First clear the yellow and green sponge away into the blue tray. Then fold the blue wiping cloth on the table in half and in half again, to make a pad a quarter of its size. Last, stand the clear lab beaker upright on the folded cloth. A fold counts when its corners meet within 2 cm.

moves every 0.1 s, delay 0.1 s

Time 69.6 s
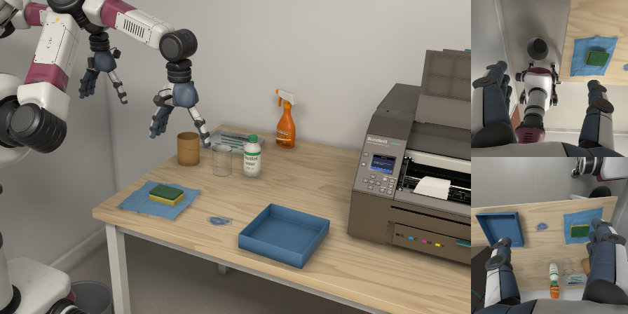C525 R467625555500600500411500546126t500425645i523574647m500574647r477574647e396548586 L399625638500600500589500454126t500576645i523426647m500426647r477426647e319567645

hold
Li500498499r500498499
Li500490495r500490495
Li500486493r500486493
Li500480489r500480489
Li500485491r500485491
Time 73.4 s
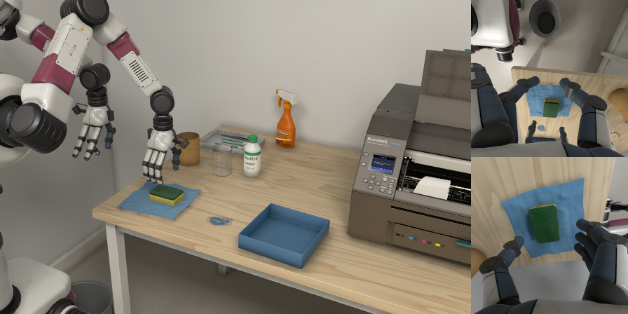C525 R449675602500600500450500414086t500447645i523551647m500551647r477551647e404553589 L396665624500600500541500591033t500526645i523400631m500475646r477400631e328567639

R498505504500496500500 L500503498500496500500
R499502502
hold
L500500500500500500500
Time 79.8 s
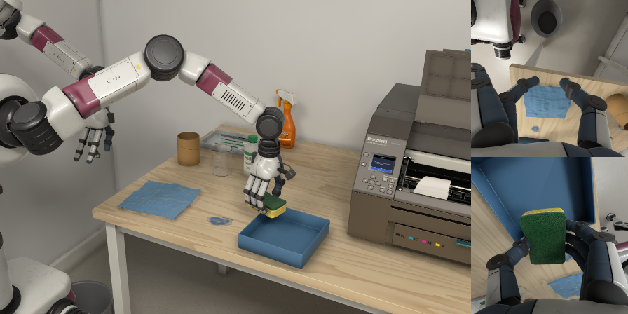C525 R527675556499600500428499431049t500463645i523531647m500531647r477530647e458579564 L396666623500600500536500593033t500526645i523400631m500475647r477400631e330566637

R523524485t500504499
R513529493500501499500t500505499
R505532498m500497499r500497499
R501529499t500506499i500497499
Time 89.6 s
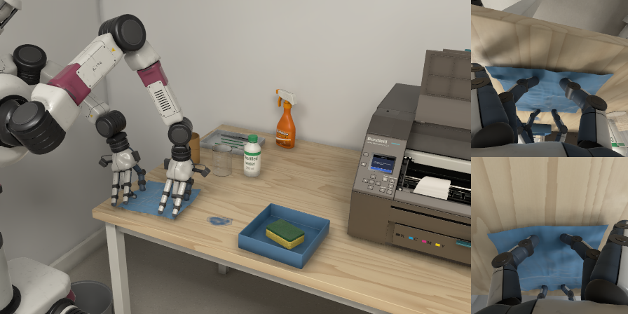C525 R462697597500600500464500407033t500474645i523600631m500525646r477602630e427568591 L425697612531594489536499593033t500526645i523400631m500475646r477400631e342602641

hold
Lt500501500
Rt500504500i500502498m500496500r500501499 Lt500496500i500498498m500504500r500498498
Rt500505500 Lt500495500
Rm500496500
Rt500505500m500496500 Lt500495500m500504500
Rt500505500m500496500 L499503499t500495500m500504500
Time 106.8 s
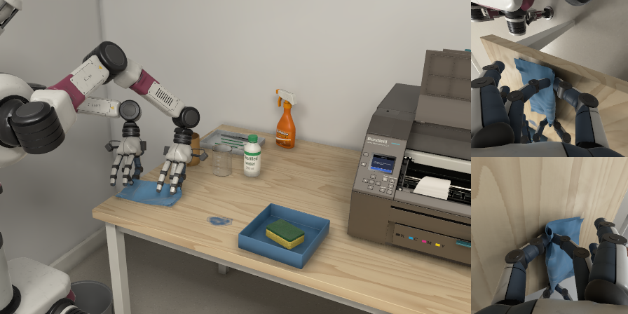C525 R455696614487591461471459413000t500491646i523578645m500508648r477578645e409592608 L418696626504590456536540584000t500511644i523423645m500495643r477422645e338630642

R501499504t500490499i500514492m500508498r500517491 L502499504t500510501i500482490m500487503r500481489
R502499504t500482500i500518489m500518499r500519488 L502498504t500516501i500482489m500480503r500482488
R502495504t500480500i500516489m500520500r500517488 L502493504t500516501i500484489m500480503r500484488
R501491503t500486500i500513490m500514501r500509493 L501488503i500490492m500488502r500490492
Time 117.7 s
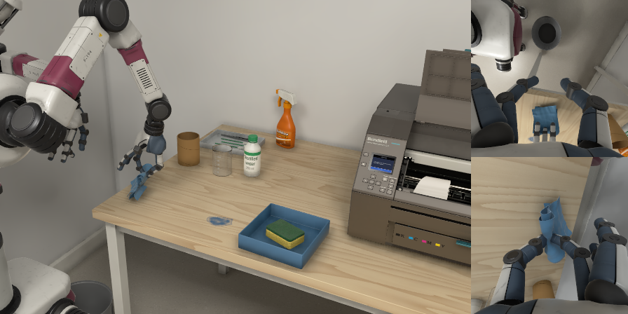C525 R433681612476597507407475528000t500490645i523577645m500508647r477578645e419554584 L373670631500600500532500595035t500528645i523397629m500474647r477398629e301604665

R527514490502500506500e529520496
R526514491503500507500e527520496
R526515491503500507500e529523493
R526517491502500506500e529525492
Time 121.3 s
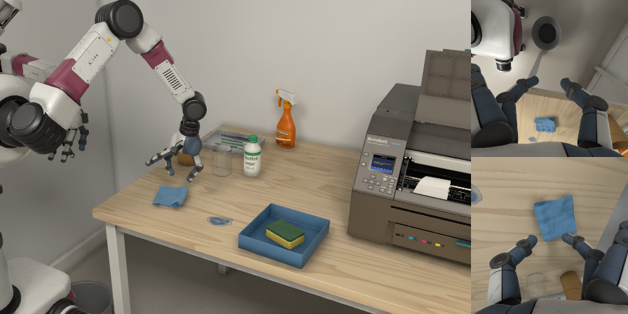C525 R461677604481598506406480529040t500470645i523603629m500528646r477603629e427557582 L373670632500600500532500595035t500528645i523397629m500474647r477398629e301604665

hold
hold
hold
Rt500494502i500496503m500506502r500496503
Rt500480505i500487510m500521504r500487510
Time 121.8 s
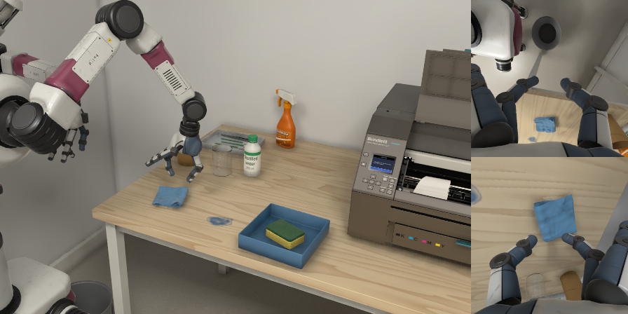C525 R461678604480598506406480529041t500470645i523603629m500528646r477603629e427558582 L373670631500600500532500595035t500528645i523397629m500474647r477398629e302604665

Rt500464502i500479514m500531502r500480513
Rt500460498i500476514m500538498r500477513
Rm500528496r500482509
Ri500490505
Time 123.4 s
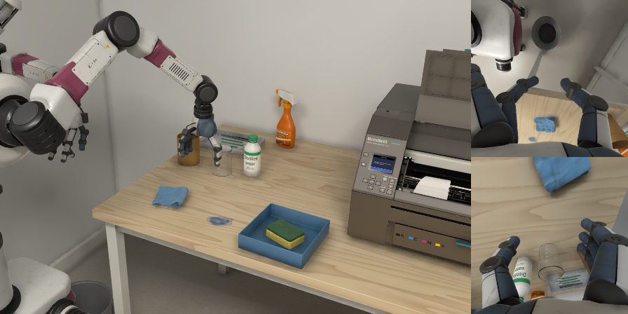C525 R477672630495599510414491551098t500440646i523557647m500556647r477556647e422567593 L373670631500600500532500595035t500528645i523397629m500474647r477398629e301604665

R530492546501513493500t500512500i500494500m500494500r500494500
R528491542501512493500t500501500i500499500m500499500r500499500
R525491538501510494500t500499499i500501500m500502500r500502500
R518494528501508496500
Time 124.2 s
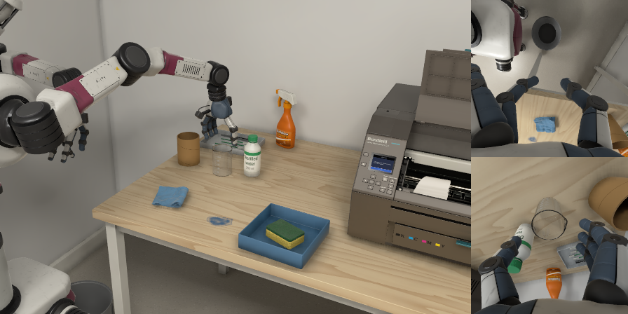C525 R492667656510599510428500570095t500443645i523555647m500556647r477555647e427590601 L373670631500600500532500595035t500528645i523397629m500474647r477398629e301604665

hold
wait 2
R500499499
R501498499
hold
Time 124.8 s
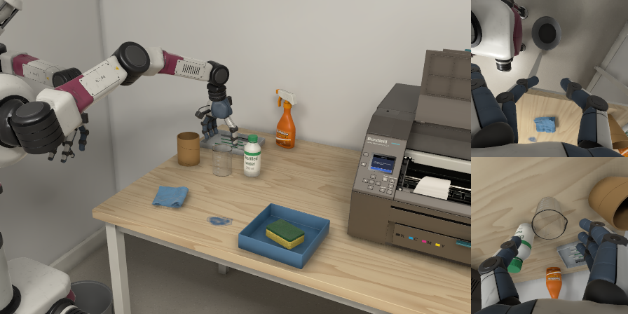C525 R492667656510599510428500570096t500442645i523555647m500556647r477555647e427590601 L373670631500600500532500595035t500528645i523397629m500474647r477398629e301604665

hold
hold
R499506500
R499512500
R499520499
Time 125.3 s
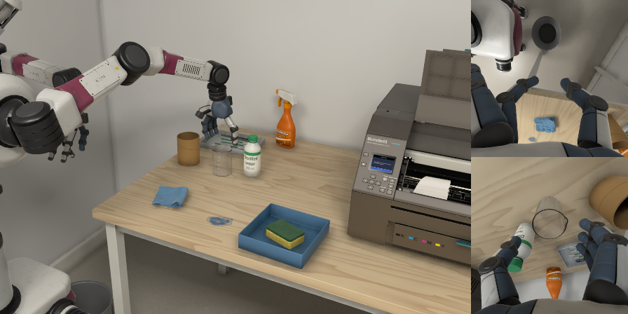C525 R492667656511599510428500570096t500442645i523555647m500556647r477555647e427590601 L373670631500600500532500595035t500528645i523397629m500474647r477398629e301604665

R499526499
R498529499
R498528500
R499522499
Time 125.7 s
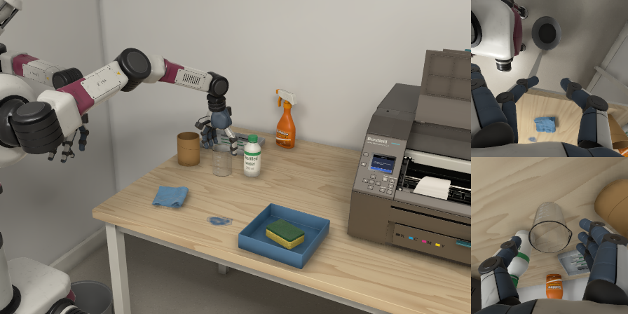C525 R492678655510599510428500570096t500442645i523555647m500556647r477555647e427595602 L373670631500600500532500595035t500528645i523397629m500474647r477398629e301604665

R500515499e503505499
R500508500e502502498
hold
hold
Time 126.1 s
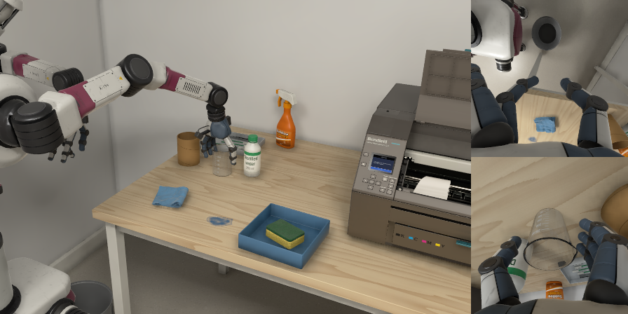C525 R491685655510599510428500570096t500442645i523555647m500556647r477555647e428599602 L373670631500600500532500595035t500528645i523397629m500474647r477398629e301604665

hold
Rt500506500i500497500m500497500r500497500
Rt500514500i500489500m500489500r500489500
Rt500513500r500489500
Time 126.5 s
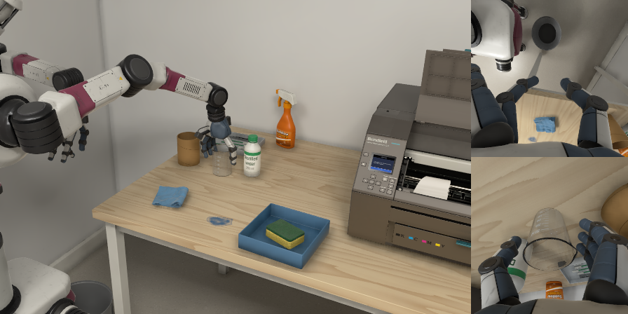C525 R491685655510599510428500570095t500443645i523555647m500556647r477555647e428599602 L373670631500600500532500595035t500528645i523397629m500474647r477398629e301604665

Rt500509500i500489500m500489500r500489500
Ri500489500m500489500r500488500
Rt500503500i500490500m500490500r500495500
Rt500505500i500495500m500495500r500495500
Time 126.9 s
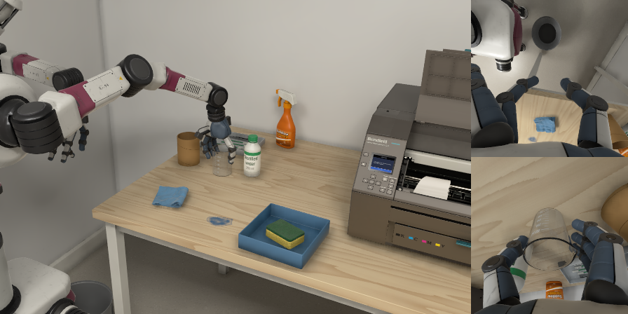C525 R491685655511599510428500570070t500455645i523542647m500543647r477542647e428599602 L373670631500600500532500595035t500528645i523397629m500474647r477398629e301604665

Rt500496500i500500499m500500499r500499500
Rt500501500i500499499m500498499r500497499
Rt500506499i500496499m500494499r500495499
Rt500511499i500494499m500493499r500494499
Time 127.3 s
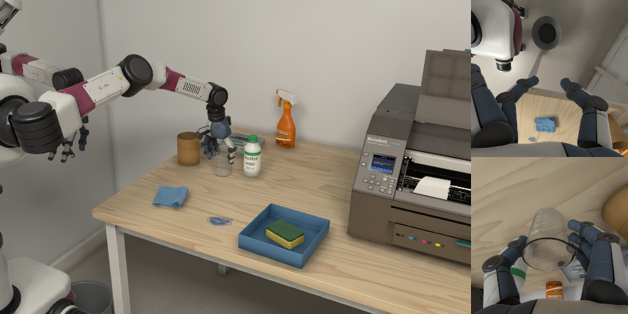C525 R491685655511599510428500570068t500454645i523537646m500540647r477538647e428599602 L373670631500600500532500595035t500528645i523397629m500474647r477398629e301604665

hold
Rt500513499i500493500m500488499r500492500
Ri500493500m500486499
Rt500513499
R500499500r500493499
R500493500r500494499
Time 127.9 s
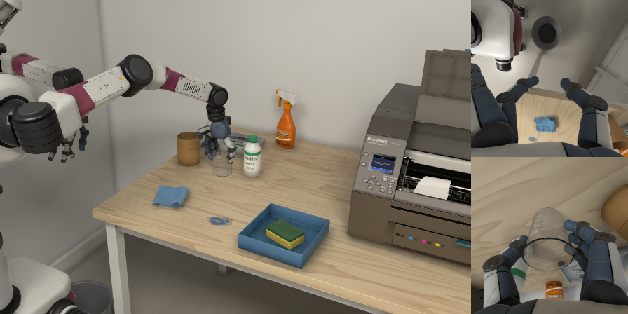C525 R491685655511599510428500570064t500457645i523531646m500539647r477532647e428599602 L373670631500600500532500595035t500528645i523397629m500474647r477398629e301604665

R499486499i500496499
R497476497
R493471493
R483476482
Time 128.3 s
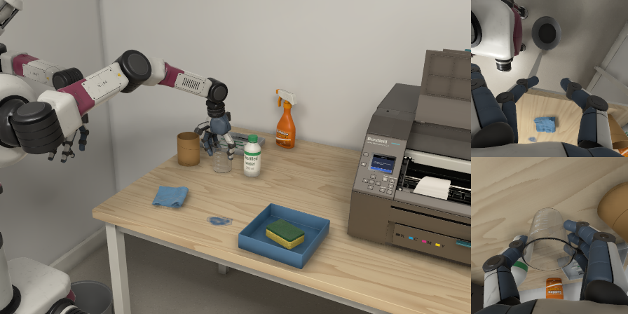C525 R491679655511599511428500570064t500457645i523531646m500539647r477532647e427594602 L373670631500600500532500595035t500528645i523397629m500474647r477398629e301604665

R473486471e472454499
R467493465e471455496
R466497463e473460493
R466499462
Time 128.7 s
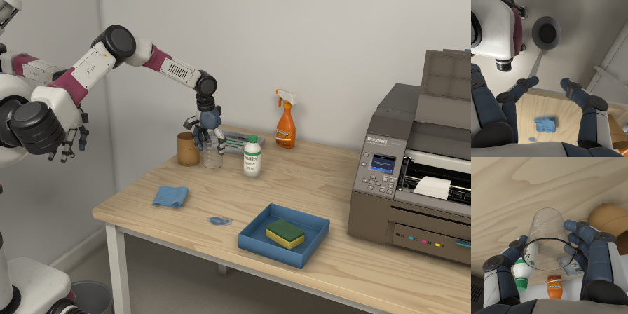C525 R482672644511599511428500570064t500457645i523531646m500539647r477532647e416576601 L373670631500600500532500595035t500528645i523397629m500474647r477398629e302604665

R466499462
R465499462
R465499463e484470484
R466499463
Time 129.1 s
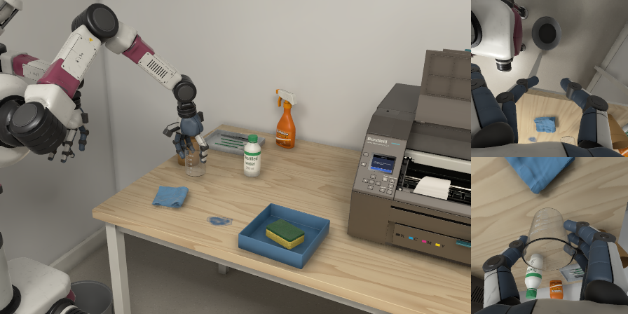C525 R468672627511599511428500570064t500457645i523531646m500539647r477532647e406562596 L373670631500600500532500595035t500528645i523397629m500474647r477398629e302604665

R467500463
R470504467
R476509474
R486517484
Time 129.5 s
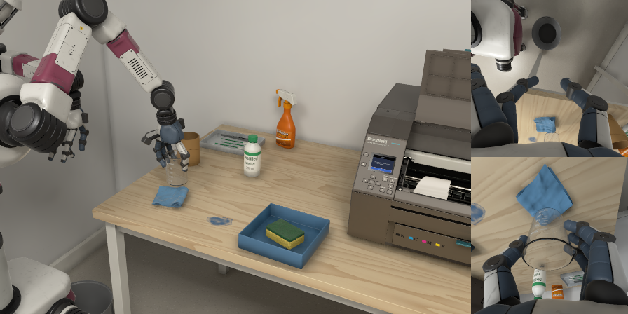C525 R454672611511599511428500570064t500457645i523531646m500539647r477532647e403551588 L373670631500600500532500595035t500528645i523397629m500474647r477398629e301604665

R494523493e524507497
R499522499
R500516500
R500510500
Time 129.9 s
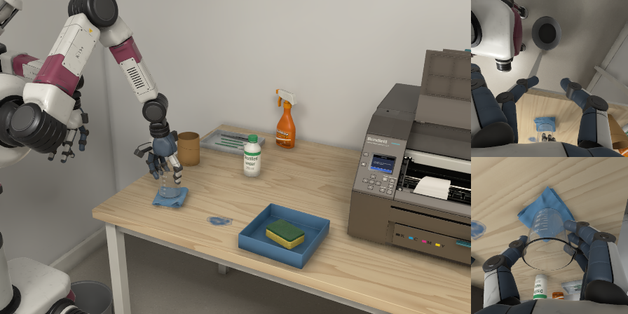C525 R451681607510599510428500570064t500457645i523531646m500539647r477532647e411552586 L373670631500600500532500595035t500528645i523397629m500474647r477398629e301604665

R500508500
hold
hold
hold
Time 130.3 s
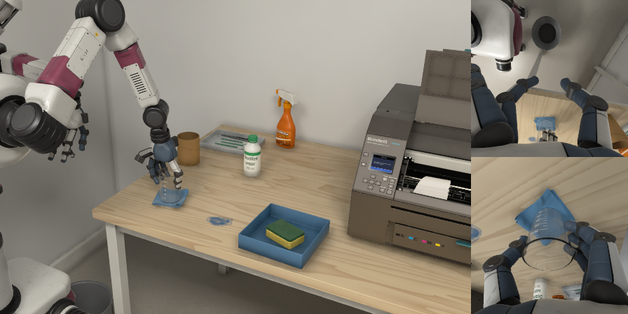C525 R451684607510599510428500570064t500457645i523531646m500539647r477532647e414554587 L373670631500600500532500595035t500528645i523397629m500474647r477398629e301604665

R500500500
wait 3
Rt500507500i500498500m500494500r500497500
Rt500500499i500499500m500499500r500499500
Rt500498500i500502500m500501500r500502500
Rt500497500i500503500m500503500r500503500
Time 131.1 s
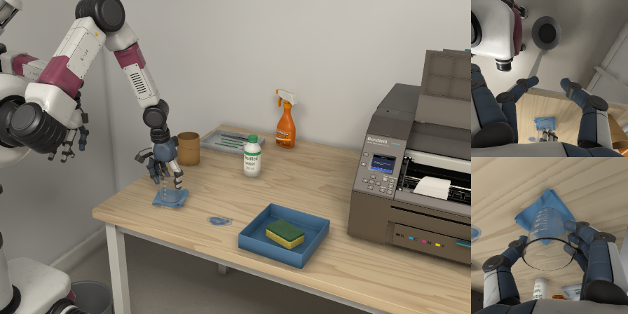C525 R451684607510599510428500570066t500455645i523531646m500539647r477532647e414554587 L373670631500600500532500595035t500528645i523397629m500474647r477398629e301604665

Rt500497500i500504500m500504500r500504500
Rt500493500i500512500m500508500r500512500
Rt500485500i500522500m500515500r500521500
Rt500488500
Rt500494500m500508499
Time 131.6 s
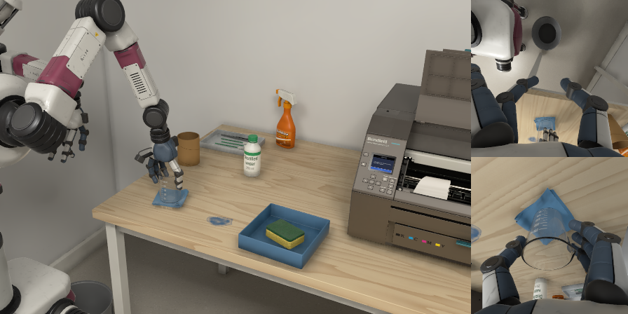C525 R451684607510599510428500570081t500449645i523543647m500548647r477544647e414554587 L373670631500600500532500595035t500528645i523397629m500474647r477398629e301604665

hold
Ri500502500
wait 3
Rr500501500
hold
hold
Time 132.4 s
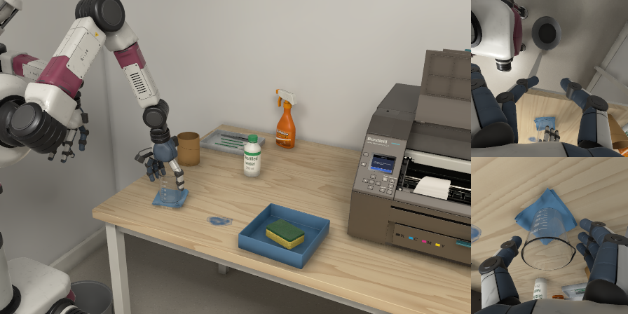C525 R451684607510599510428500570095t500443645i523556647m500556646r477556647e414554587 L373670631500600500532500595035t500528645i523397629m500474647r477398629e301604665

hold
R500497500
R500491500
R500481500
R500470500
R500464498
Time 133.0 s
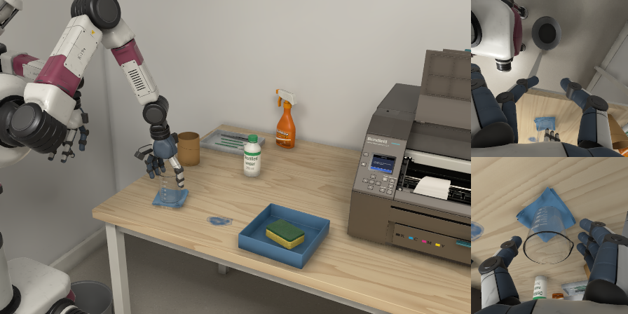C525 R451680607510599511428500570095t500443645i523556647m500556646r477556647e410552587 L373670631500600500532500595035t500528645i523397629m500474647r477398629e301604665

R502462495e472482490
R506464489
R510467480
R510473478
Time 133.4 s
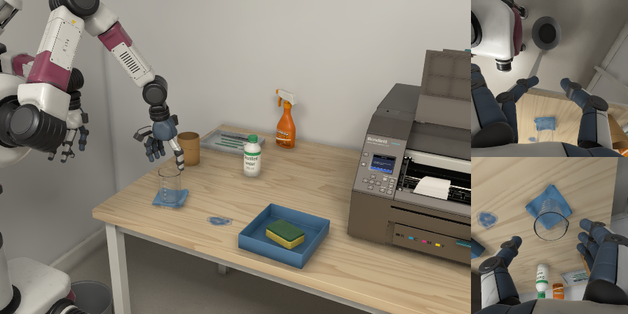C525 R452664605511599511428500570095t500443645i523556647m500556646r477556647e399545582 L373670631500600500532500595035t500528645i523397629m500474647r477398629e302604665

R508481483
R504490490
hold
hold
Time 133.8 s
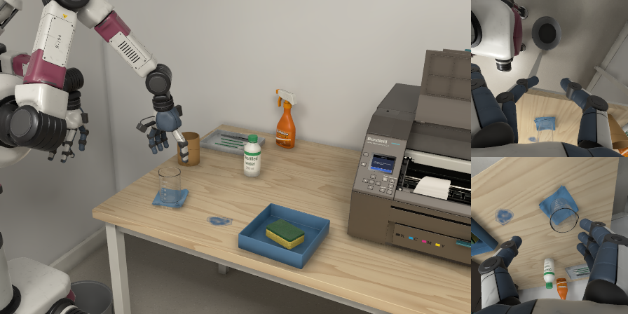C525 R455656597510599511428500570095t500443645i523556647m500556646r477556647e396540577 L373670631500600500532500595035t500528645i523397629m500474647r477398629e301604665

hold
R501500500
hold
hold
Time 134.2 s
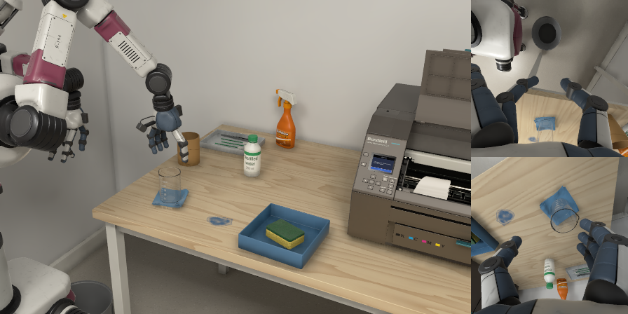C525 R455655597510599510428500570095t500443645i523556647m500556646r477556647e396540577 L373670631500600500532500595035t500528645i523397629m500474647r477398629e302604665

hold
hold
hold
hold
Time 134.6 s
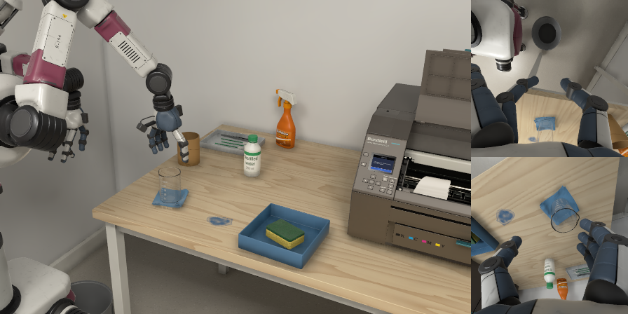C525 R456655597510599510428500570095t500443645i523556647m500556646r477556647e396540577 L373670631500600500532500595035t500528645i523397629m500474647r477398629e302604665

done
